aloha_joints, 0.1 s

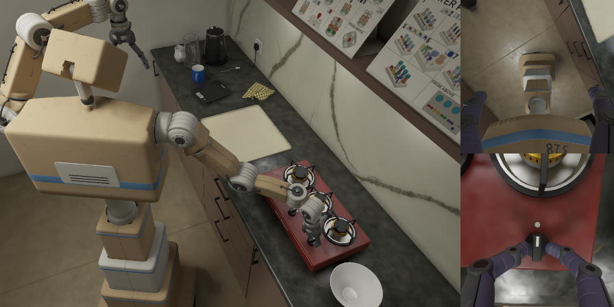R joints 2 40 108 51 26 -78 20, -47 -781 104, 8 -20 -98, -87 -49 3, 18, tips 0 -17 145, 0 18 148. L joints 157 -19 -142 63 0 88 -48, 347 -10 598, 0 0 -100, 0 -100 0, 126, tips 0 75 146, 0 -74 147. Torso joints 722. Base. Camera -803 -476 1333, 70 3 -72, 8 -100 3
[2.749, -0.333, -2.477, 1.102, 0.006, 1.531, -0.833, 1.00, 0.000, 0.075, 0.146, 0.000, -0.074, 0.147, 0.027, 0.696, 1.884, 0.895, 0.450, -1.366, 0.347, 0.14, 0.000, -0.017, 0.145, 0.000, 0.018, 0.148, 0.722, 0.000, 0.000, 0.000]

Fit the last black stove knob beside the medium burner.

[2.747, -0.337, -2.475, 1.092, 0.005, 1.538, -0.831, 1.00, 0.000, 0.075, 0.146, 0.000, -0.074, 0.147, 0.026, 0.704, 1.905, 0.839, 0.433, -1.327, 0.354, 0.02, 0.000, 0.022, 0.120, 0.000, -0.036, 0.104, 0.721, 0.000, 0.000, 0.000]
